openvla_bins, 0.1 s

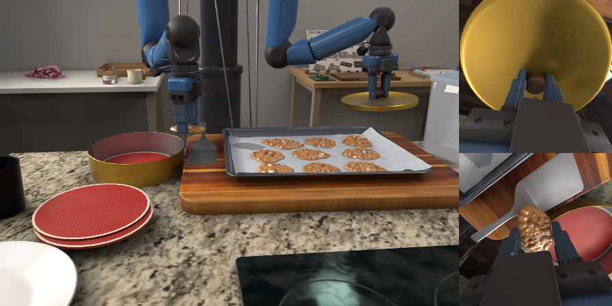R -105 -70 943, 1 93 36, -30 34 -89, 51. L 474 -187 1194, 9 94 33, -98 14 -11, 30. Base. Camera 369, 0 -93 -36

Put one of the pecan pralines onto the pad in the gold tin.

107 129 127 127 124 127 132 128 128 128 128 128 128 0 128 128 128
